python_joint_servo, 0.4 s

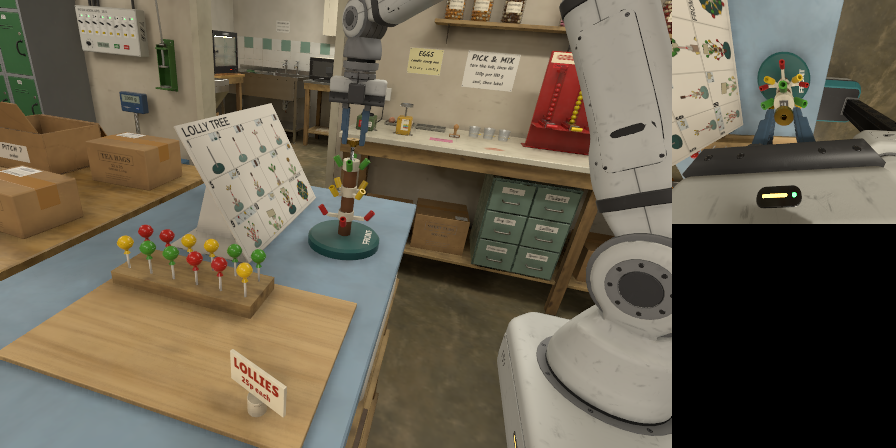R joints 36 23 88 0 69 -135, 507 -325 250, 0 0 -100, -99 -15 0, 26. Torso joints 527. Base. Camera 322 466 421, 23 -88 -42, -95 -29 8
arm.servo_j([0.628, 0.406, 1.527, -0.002, 1.207, -2.350])
arm.gripper.move(0.026)
torso.move(0.527)
base.move(0.000, 0.000, 0.000)

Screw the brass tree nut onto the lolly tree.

arm.servo_j([0.628, 0.409, 1.534, -0.002, 1.196, -2.350])
arm.gripper.move(0.000)
